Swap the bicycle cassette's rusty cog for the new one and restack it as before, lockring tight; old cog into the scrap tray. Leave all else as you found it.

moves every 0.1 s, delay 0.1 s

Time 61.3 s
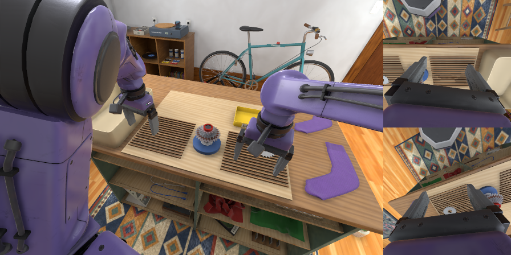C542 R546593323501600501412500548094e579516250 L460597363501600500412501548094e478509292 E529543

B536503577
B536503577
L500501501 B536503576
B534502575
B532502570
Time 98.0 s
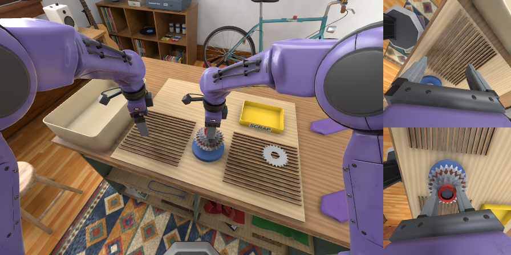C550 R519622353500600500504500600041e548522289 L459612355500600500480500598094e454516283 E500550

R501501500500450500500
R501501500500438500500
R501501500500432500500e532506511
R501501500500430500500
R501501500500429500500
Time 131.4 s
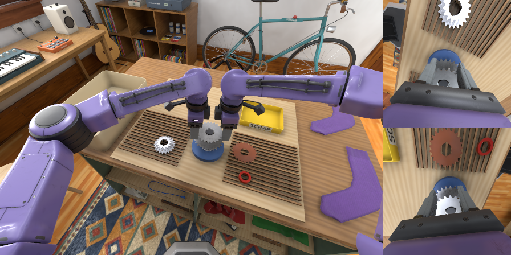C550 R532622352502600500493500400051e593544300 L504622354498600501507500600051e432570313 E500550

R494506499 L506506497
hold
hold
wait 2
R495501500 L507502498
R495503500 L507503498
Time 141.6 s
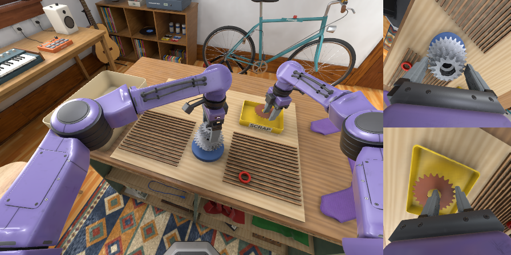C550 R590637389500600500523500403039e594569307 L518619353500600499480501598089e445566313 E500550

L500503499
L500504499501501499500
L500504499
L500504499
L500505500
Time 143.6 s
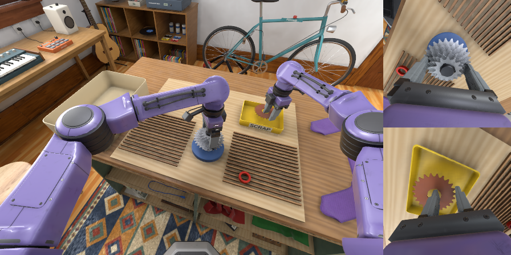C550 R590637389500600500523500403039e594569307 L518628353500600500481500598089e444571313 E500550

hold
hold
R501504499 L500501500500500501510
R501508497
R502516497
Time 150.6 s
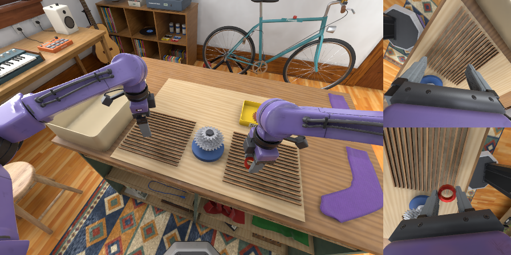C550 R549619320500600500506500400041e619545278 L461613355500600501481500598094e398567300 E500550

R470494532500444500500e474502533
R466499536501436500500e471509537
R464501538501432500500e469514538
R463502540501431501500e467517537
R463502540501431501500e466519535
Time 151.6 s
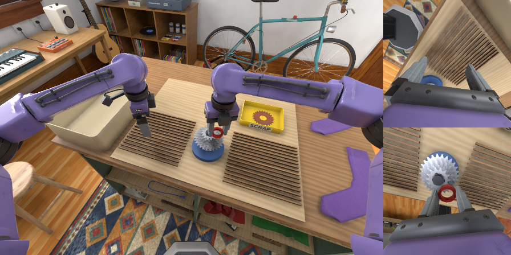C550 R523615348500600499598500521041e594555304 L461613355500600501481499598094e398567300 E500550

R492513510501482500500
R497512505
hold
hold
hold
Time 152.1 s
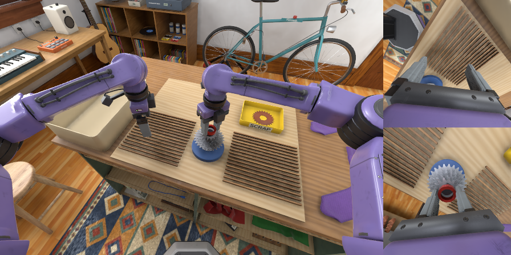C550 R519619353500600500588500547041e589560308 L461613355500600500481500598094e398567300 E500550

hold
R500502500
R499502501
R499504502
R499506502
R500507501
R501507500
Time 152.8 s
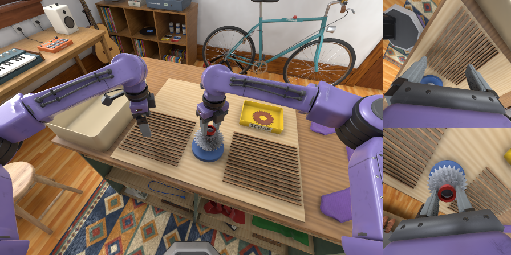C550 R518620353500600500588500547041e589560308 L461613355500600500481500598094e398567300 E500550

R501506500
R501506500
R501501500
hold
hold
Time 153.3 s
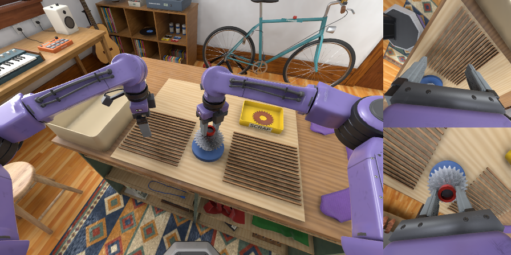C550 R518620354500600500588500547041e589561308 L461613355500600501481499598094e398567300 E500550

hold
hold
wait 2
R501501499499500500500
hold
R502503499
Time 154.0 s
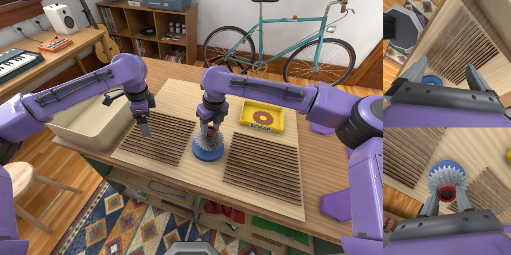C550 R518620353500600500588500547041e589560308 L461613355500600500481500598094e398567300 E500550

R501505499
R501506500
hold
hold
R501501500
hold
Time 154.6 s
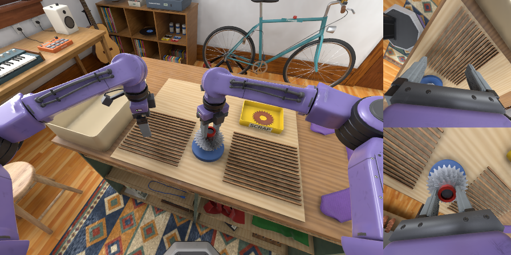C550 R519621353500600499588500547041e589561308 L461613355500600501481499598094e398567300 E500550

hold
hold
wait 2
R501501500500511500500
R501501500500524500500
R501501499500543500500
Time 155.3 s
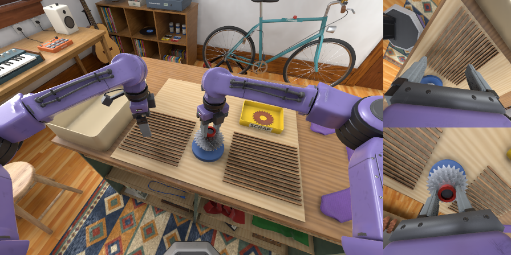C550 R519621353500600500591500542041e589561308 L461613355500600500481500598094e398567300 E500550

R501501499500556500500e496481497
R501501499500565500500
R501501499500569500500
R501501499500570500500e492476495
R501501499500571500500
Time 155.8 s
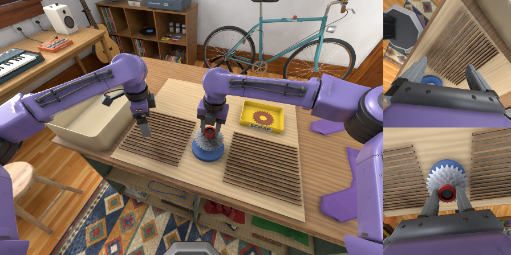C550 R519621353500600500592500462041e587553306 L461613355500600500481500598094e398567300 E500550

R501501499499571500500
R501501499499571500500e488476494
R501501499499570499500
R501501499499570499500e486477493
R501501499499570500500
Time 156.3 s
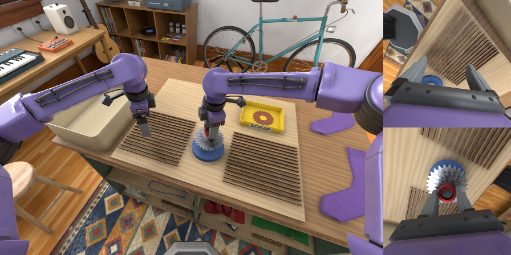C550 R519621353500600500517500401041e583544304 L461613355500600500481500598094e398567300 E500550

R501501499499570500500
R501501499499570500500e481477491
R501502499499570500500
R501501499499571500500
R501501499499571500500e477479489
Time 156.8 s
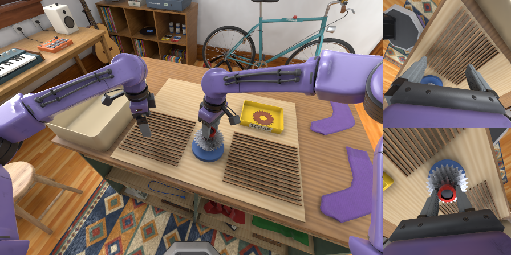C550 R519621353499600500426500433041e576534301 L461613355500600500481500598094e398567300 E500550

R501501499499571500500
R501501499499570500500
R501501499499570500500
R501501499499570500500e473485488
R501501499499570500500
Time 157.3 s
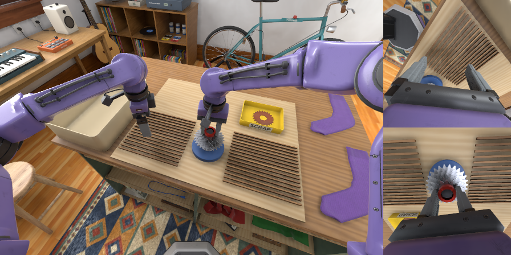C550 R519621353500600500404500527041e565526296 L461613355500600500481500598094e398567300 E500550

R501501499499570500500
R501501499499570500500
R501501500499568500500e472492487
R501501500500559499500
R501501500500546499500
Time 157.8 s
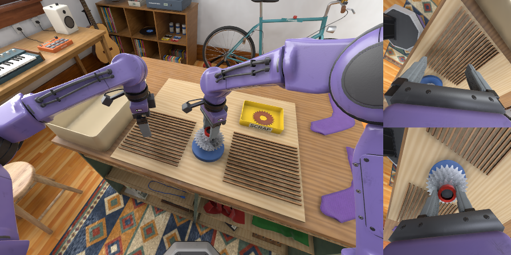C550 R519621353499600500470500595041e553522291 L461613355500600500481500598094e398567300 E500550

R501501500500529499500
hold
hold
hold
hold
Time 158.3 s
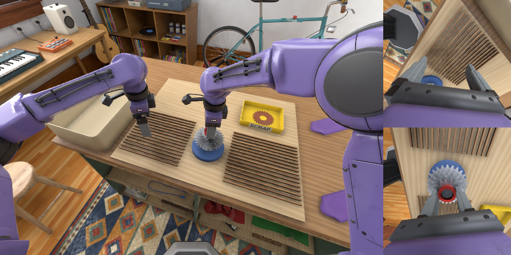C550 R519621353500600500503500600041e548522289 L461613355500600500481500598094e398567300 E500550

R501501499499489500514
R501501499500476500500
R501501500500457500500e522501507
R501502500500444500500
R501502500500435500500
R501501500500431500500
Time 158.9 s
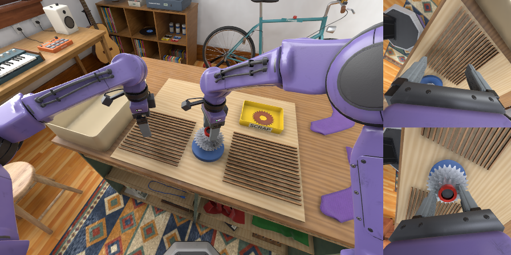C550 R519622353500600500465500594055e553522291 L461613355500600501481499598094e398567300 E500550

R500501500500430500500e532510511
R500501500500430500500
R500502501500430501500
R501501501500430501500
R501501501500430501500e528516510
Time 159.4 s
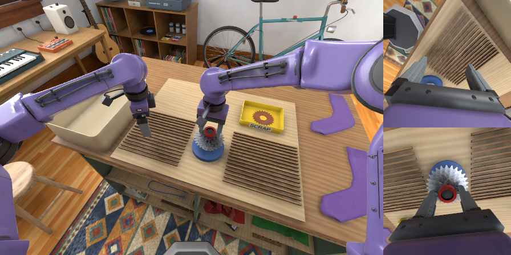C550 R519621353500600499402500521055e565527296 L461613355500600501481500598094e398567300 E500550

R501501500500431500500
R501502500501431500500e526519510
R500502500501430500500
R500501500500430501500
R500501500500430500500e520521508
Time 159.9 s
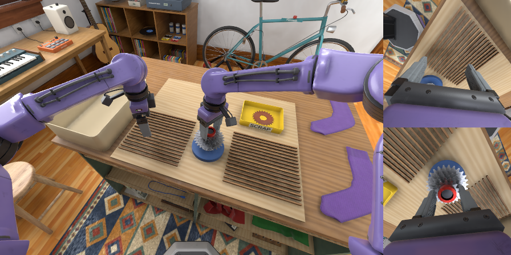C550 R519622353500600500430500429055e576535301 L461613355500600501481499598094e398567300 E500550

R501501500500430500500
R501502500500430500500
R501502500500430501500e515522506
R500501500500430501500
R500501501500430501500
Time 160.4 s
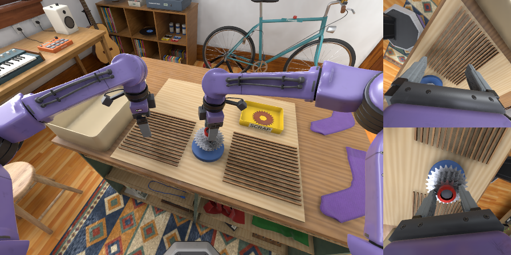C550 R519622353500600499523499403055e583544304 L461613355500600501481500598094e398567300 E500550

R500501500501430500500e510521505
R501501500501430500500
R501502500501430500500
R501502500500430500500e508520503
R500502500500432500500
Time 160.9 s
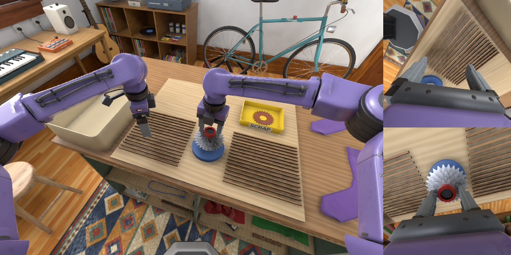C550 R519621353500600500595500467055e587553307 L461613355500600501481500598094e398567300 E500550

R500501501500442501500
R500501501500454501500e503513502
R501501500500472500500
R500501500500486500500
hold
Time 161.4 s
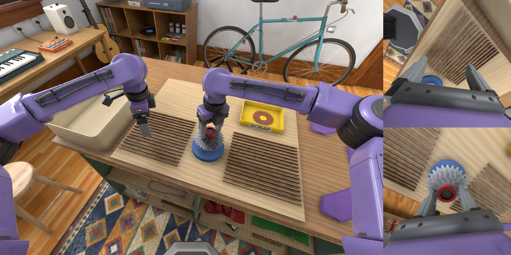C550 R519622353500600500590500544055e589560308 L461613355500600500481500598094e398567300 E500550

R500501500
hold
R501502500500500500469
hold
R501501500
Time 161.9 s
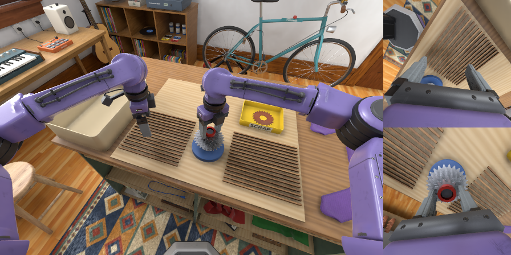C550 R519621353500600500588500547042e589561308 L461613355500600500481500598094e398567300 E500550

hold
R501501500500502500500
R501501500500511500500
R501501500500524500500
R501501500500542500500e497486498
R501501500500556500500
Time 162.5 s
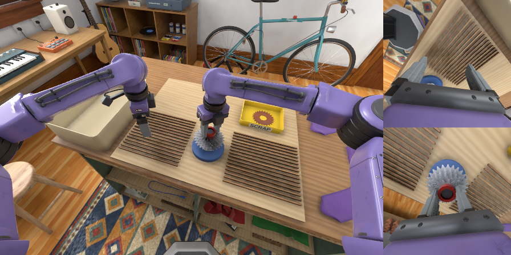C550 R519621353500600500593500538041e589559308 L461613355500600500481500598094e398567300 E500550

R501501500500565500500e495481497
R501501500500569500500
R501501500499570500500
R501501500499570500500e490475495
R501501500499570500500
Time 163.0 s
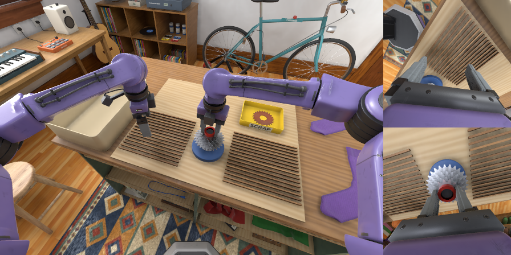C550 R519622353499600500588500453041e587552306 L461613355500600500481500598094e398567300 E500550

R501501500499570499500e489477494
R501502500499570499500
R502502500499571499500
R502502500499571499500e484475492
R502501499499571499500
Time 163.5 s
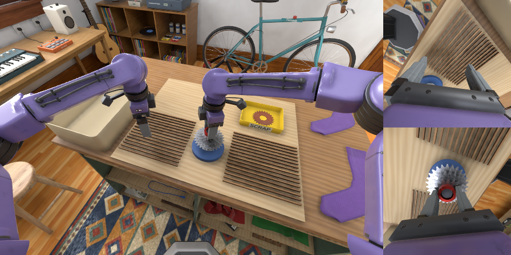C550 R518622353499600500507500400041e582543304 L461613355500600500481500598094e398567300 E500550

R502501499499570499500
R502502499499570500500e480477490
R501501499499570500500
R501501499499570500500
R501501499499570500500e477481489
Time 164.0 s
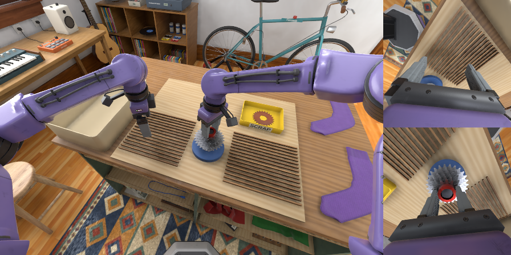C550 R519622353500600501419500441041e575533300 L461613355500600500481500598094e398567300 E500550

R501501499499570500500
R501502499499570500500
R501502499499570500500
R501501499499570500500e472486487
R501501499499570500500
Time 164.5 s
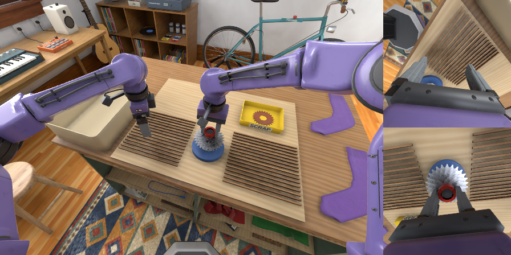C550 R519622353500600500407500536041e563526296 L461613355500600500481500598094e398567300 E500550

R501501499499570500500
R501501499499568500500
R500501499500559499500e475494488
R500501499500546499500
R500501499499529499500
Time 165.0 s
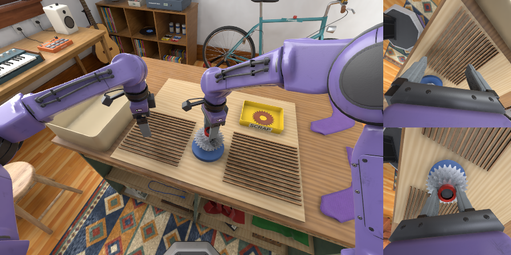C550 R519622353499600500478500598041e552522291 L461613355500600500481500598094e398567300 E500550

hold
hold
hold
hold
R500501500500489500514
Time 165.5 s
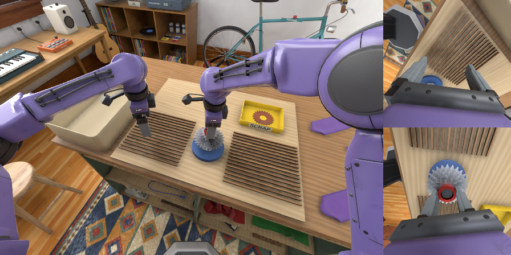C550 R519621353500600500504500600041e549522289 L461613355500600500481500598094e398567300 E500550

R500501499500476500500
R501501500500457500500
R501502500499443500500
R501502501500435500500e530506512
R501501501500431500500
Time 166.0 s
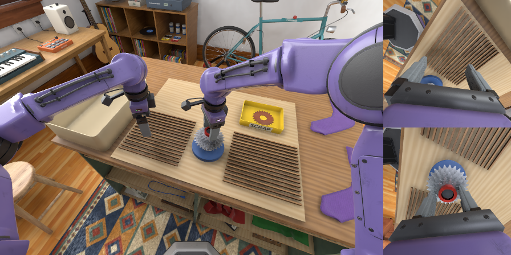C550 R519621353500600500465500593055e553522291 L461613355500600501481499598094e398567300 E500550

R501501500500431500500
R501501500500430500500
R500501500500430501500e530513511
R500502500500430501500
R501501500500430501500e529517511
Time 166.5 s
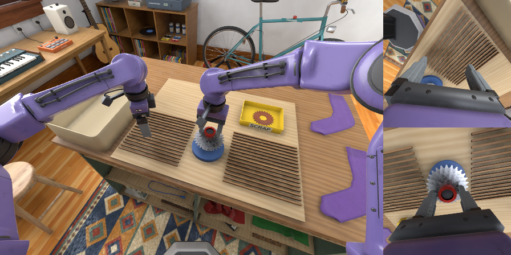C550 R519622353500600500402500521055e565527297 L461613355500600501481499598094e398567300 E500550

R501501500500430500500
R501501500500430500500e525520509
R500501501501431500500
R501502501500431501500
R501501500500430501500e520521508
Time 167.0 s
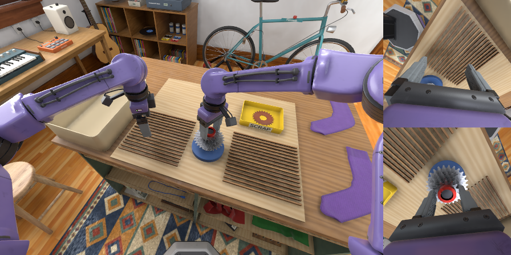C550 R519622353500600499430500429055e576535301 L461613355500600501481500598094e398567300 E500550

R501502500500430500500
R500501500501430500500
R500502500501430500500e515522506
R500501500500430501500
R501502500500430501500
